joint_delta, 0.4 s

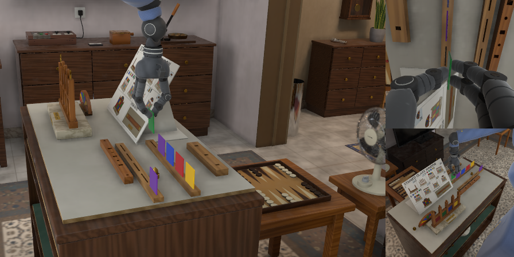R joints 116 44 -127 100 -70 16 -39, 781 -351 145, -3 0 -100, -100 -2 3, 0, tips 0 -12 176, 15 10 178, -15 9 178. Torso joints 686. Base. Camera 349 -1748 610, 36 87 -34, 93 -37 4

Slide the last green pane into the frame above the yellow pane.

R550525533593451521560500t500507497i500496498m500494497 B500500500
